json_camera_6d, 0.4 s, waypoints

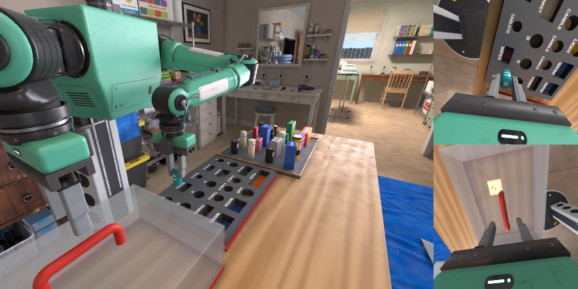R -201 98 286, 2 92 39, -85 -20 50, 46. L -117 81 609, 0 92 39, 91 16 -38, 25. Camera 608, -1 -92 -39
{"right": {"position": [-0.201, 0.098, 0.286], "rotation": [-0.533, 0.340, -0.774, -0.846, -0.198, 0.496], "gripper": 0.046}, "left": {"position": [-0.117, 0.081, 0.609], "rotation": [0.416, -0.355, 0.837, 0.909, 0.158, -0.385], "gripper": 0.025}}

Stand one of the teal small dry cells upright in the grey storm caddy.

{"right": {"position": [-0.201, 0.098, 0.286], "rotation": [-0.533, 0.340, -0.775, -0.846, -0.198, 0.496], "gripper": 0.046}, "left": {"position": [-0.141, 0.116, 0.587], "rotation": [0.526, -0.332, 0.783, 0.850, 0.198, -0.488], "gripper": 0.021}}
